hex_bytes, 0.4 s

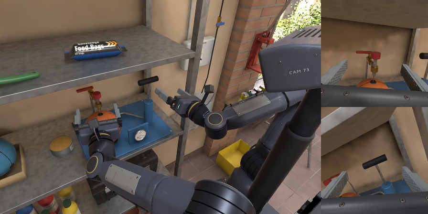R 50 400 627, -60 -2 80, 74 35 57, 110. L -197 417 522, -31 -9 95, 95 0 31, 110. Camera 1650, 2 60 80, 100 -4 0

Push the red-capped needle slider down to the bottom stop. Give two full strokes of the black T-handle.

73E7A7A6371C7234E50007FE7FE804800800800000
